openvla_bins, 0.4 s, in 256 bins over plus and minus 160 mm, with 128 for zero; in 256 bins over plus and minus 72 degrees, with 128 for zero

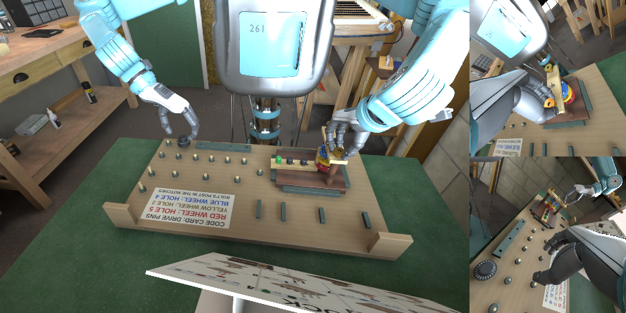R -146 -66 631, 3 75 66, 95 19 -25, 52, tips 15 13 124, 24 80 125, 7 80 125. L 244 -13 542, 2 75 66, 27 63 -73, 17, tips 16 -31 123, 23 -61 125, 6 -64 125. Base. Camera 1306, -3 -75 -66

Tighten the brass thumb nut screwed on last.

128 128 128 128 128 128 139 128 128 128 128 128 128 128 128 128 127 128 128 130 178 172 4 128 129 129 128 128 128 128 128 128 128 128 128
